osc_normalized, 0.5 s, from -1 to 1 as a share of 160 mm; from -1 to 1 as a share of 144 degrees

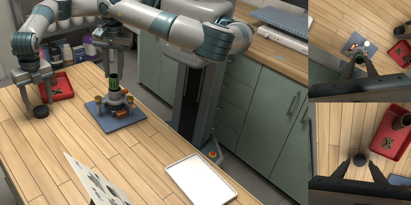R 747 -208 47, 0 0 -100, -98 19 0, 72. L 545 -10 177, 0 -1 -100, 45 -89 0, 37. Camera 1188 658 777, -63 -47 -62, -63 78 5

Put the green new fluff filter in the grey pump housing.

[0.000, 0.000, 0.000, 0.000, 0.000, 0.000, -0.13, -0.002, 0.011, -0.099, 0.000, 0.000, 0.000, 0.57]
